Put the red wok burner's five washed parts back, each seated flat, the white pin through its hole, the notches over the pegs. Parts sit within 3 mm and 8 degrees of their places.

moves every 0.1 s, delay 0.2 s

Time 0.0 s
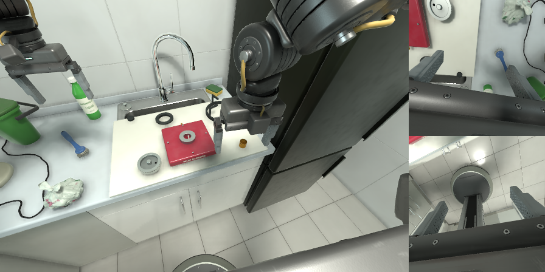C547 R525576316500600500598500520110e586497325 L409563346500600500402500480110e397491284 E489547

hold
L502503500500501500500
L506508499500503500500
L513517498500506500500
L520526497500509500500
L527535496500512500500
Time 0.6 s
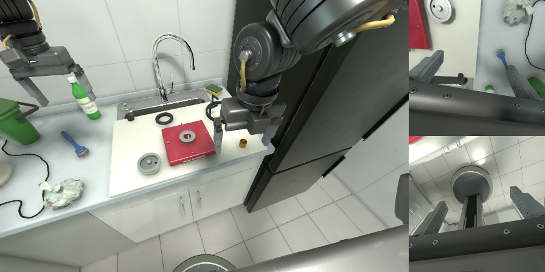C547 R525576316500600500598500520110e586497325 L411566346500600500401500485110e396492285 E489547

L532542495500515500500
L533546495500516500500e500518516
L533548495500516500500e504519518
L534548495500516500500e508521521
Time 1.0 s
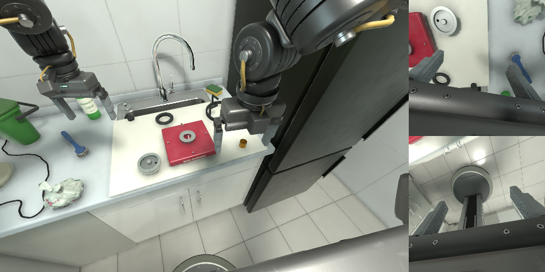C547 R525576316500600500598500520110e586497325 L423583344500600500400500504110e394499290 E489547

L533548495500516499500e510523522
L532548495500516499500
L531549495500517500500
L529545496500515500500
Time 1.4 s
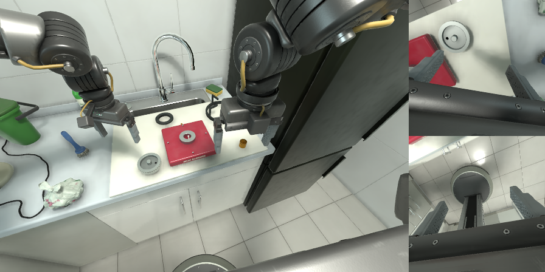C547 R525576316500600500598500520110e586497325 L437603342500600500404500527110e399508299 E489547

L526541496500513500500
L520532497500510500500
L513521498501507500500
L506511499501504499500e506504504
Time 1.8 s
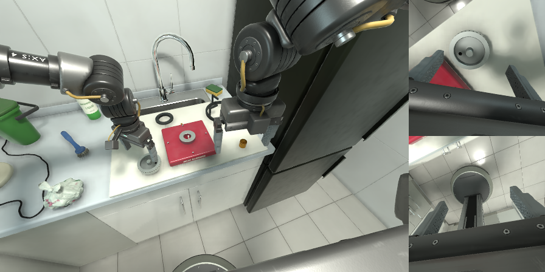C547 R525576316500600500598500520110e586497325 L447618341499600500410500543110e404517306 E489547

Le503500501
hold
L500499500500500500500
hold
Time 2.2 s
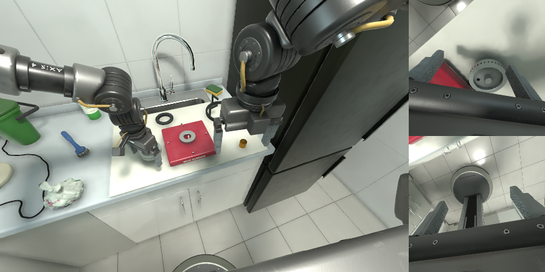C547 R525576316500600500598500520110e586497325 L449623341500600500412500548110e407520309 E489547

L500499501
L499499504500502500500
L499499509500505500500
L498499517500509500500
L496499524500512500500
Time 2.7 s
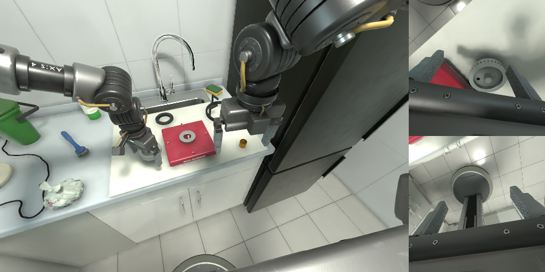C547 R525576316500600500598500520110e586497325 L449622342500600500413500550110e408520309 E489547

L496500528500513500500e510508506
L496501527500512501500e509512507
L497502519500509501500
L498502512500506500500
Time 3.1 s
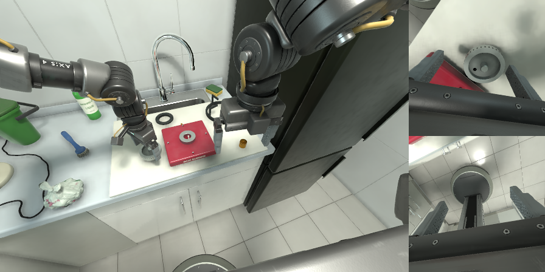C547 R525576316500600500598500520110e586497325 L448622350500600500421500562110e410521311 E489547

L499501505500503500500
hold
hold
hold
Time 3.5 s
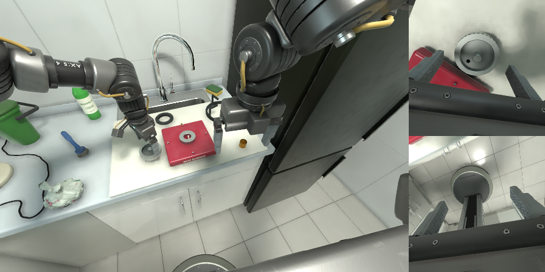C547 R525576316500600500598500520110e586497325 L447623356500600499428500569110e413524312 E489547

L500502501
L500505501
L500511500
L500516500
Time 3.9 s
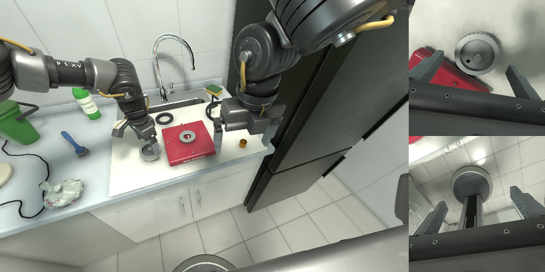C547 R525576316500600500598500520110e586497325 L447623356499600500427500569110e413525313 E489547

L500519500
L500519500501500499500
L500516500e496516503
L500511499500500500460e496514502
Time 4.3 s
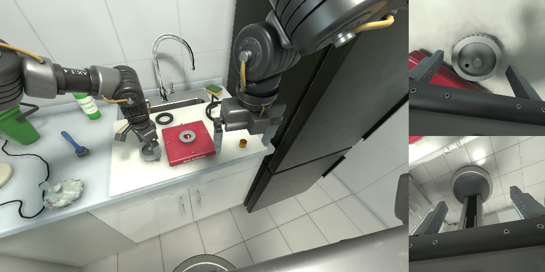C547 R525576316500600500598500520110e586497325 L447630356499600500427500569110e413530314 E489547

L500505499500500500460e497509501
L500502500500500500460
L500500500500500500460
L500500500500500500460
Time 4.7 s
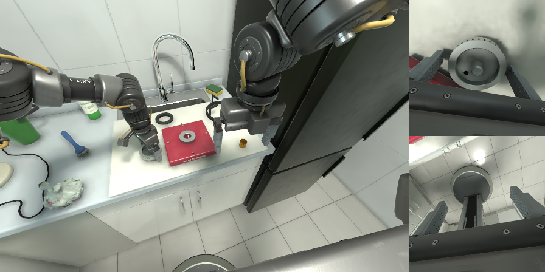C547 R525576316500600500598500520110e586497325 L447634356500600500427500569104e412534315 E489547

L500500500500500500490
L500500500500500500490
L500500500500500500490
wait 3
L500498500500502500500
L500495500500505500500
L500490500500509500500
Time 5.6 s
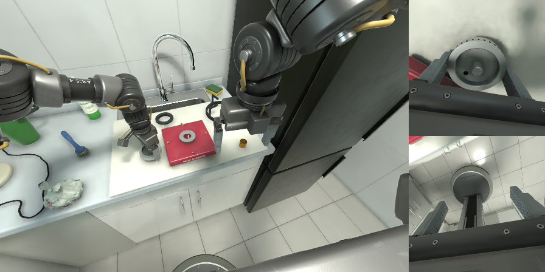C547 R525576316500600500598500520110e586497325 L447634356500600500428500569087e412534315 E489547

L500485499500512500500
L500481499500515500500
L501478500500518500500
L503478501500519500500
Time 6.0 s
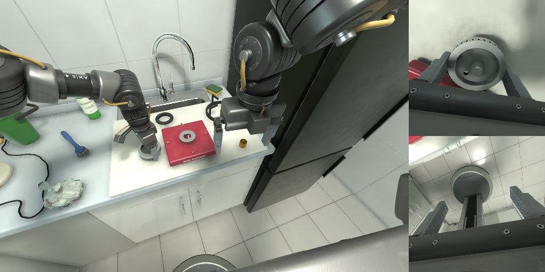C547 R525576316500600500598500520110e586497325 L447629356500600500440500580087e412529313 E489547

L507479502500519500500
L512481504500518500500
L516483506500518501500
L521485507500519501500e525487501
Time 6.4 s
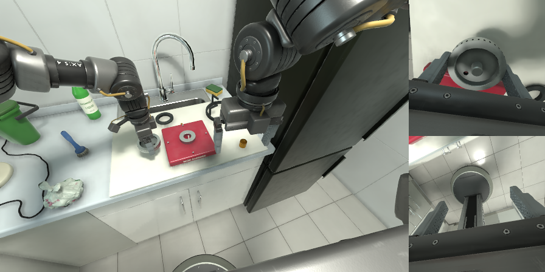C547 R525576316500600500598500520110e586497325 L449620357500600500464500593087e415523312 E489547

L524485508500519500500e527488501
L525486509500519500500e527491501
L524486510500519500500e526494501
L525488509501519500500e525496501
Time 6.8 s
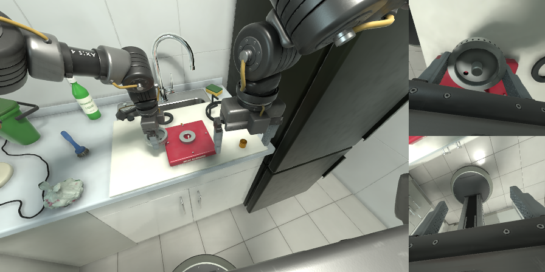C547 R525576316500600500598500520110e586497325 L459615360500600500490500600087e425518313 E489547

L526489509501518500500e524500502
L526491509500518500500
L526494509500519500500
L527497510500519500500e528509502
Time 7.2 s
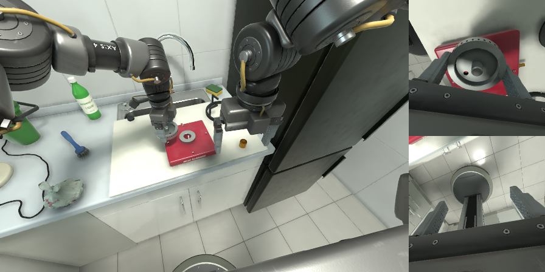C547 R525576316500600500598500520110e586497325 L468611364500600500514500599087e433518313 E489547

L527499510500518500500e528514503
L525501508500516500500e527515503
L521502507500514500500e524510500
L515502505500511500500
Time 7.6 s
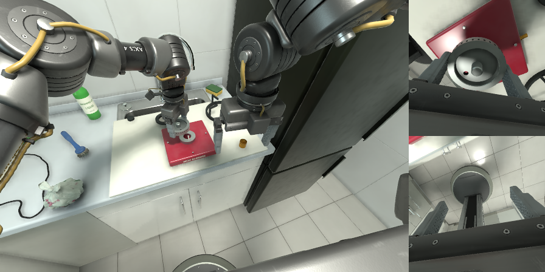C547 R525576316500600500598500520110e586497325 L480610368500600500542500591087e448523315 E489547

L509501503500507500500
L504499501
L501499500
L500499500
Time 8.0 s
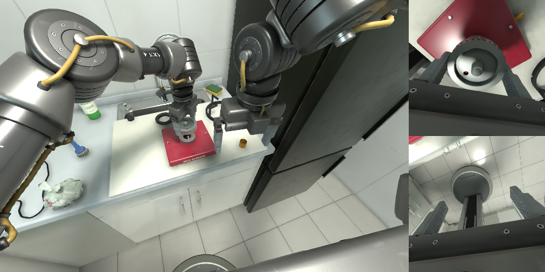C547 R525576316500600500598500520110e586497325 L484611370500600500552500586087e454525314 E489547

hold
hold
L500502499
L500506499
L500513499e498513504
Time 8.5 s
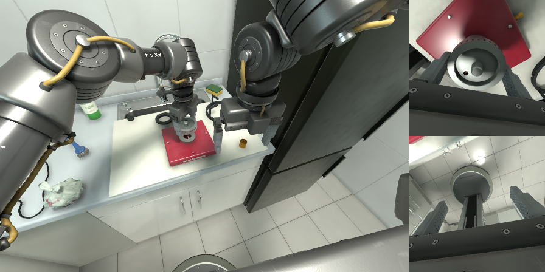C547 R525576316500600500598500520110e586497325 L484611370500600500551500586087e454525314 E489547

L500518500
L500521500
L500519500
L500514499
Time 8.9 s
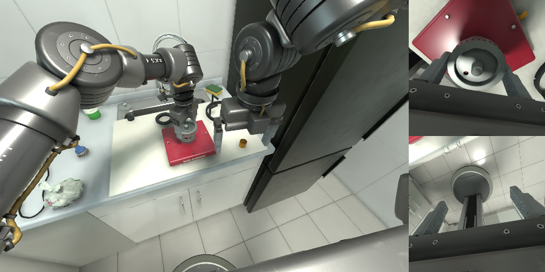C547 R525576316500600500598500520110e586497325 L484616370500600500551500586087e454529316 E489547

L500510499
L500506500
L500504500
hold
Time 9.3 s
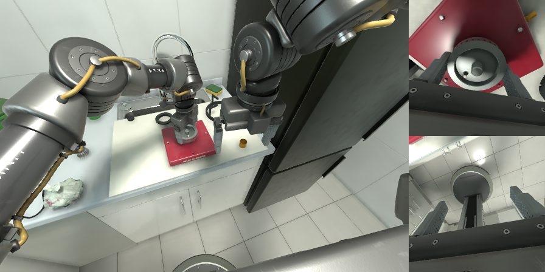C547 R525576316500600500598500520110e586497325 L484623370500600500551500586087e453534317 E489547

hold
hold
L500500500500501500523
hold
L500500500500500500500
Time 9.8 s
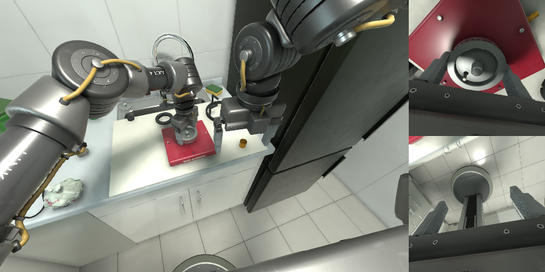C547 R525576316500600500598500520110e586497325 L484624370500600500551500586087e453534317 E489547

hold
hold
hold
L500498499
